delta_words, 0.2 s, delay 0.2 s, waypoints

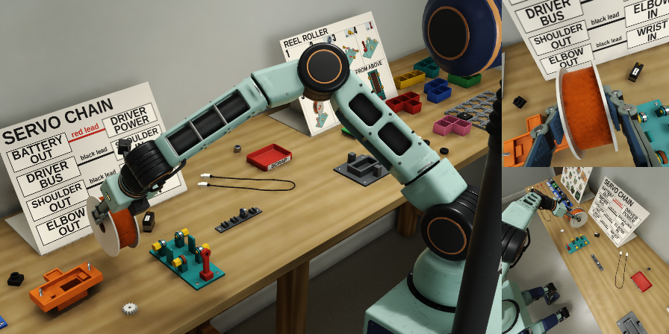R -291 835 1211, -40 74 55, 79 -3 61, 51. Camera 995, 0 51 86, 100 0 0

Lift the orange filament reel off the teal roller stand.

R left 15 down 45 near 5 tipleft 1 close 11
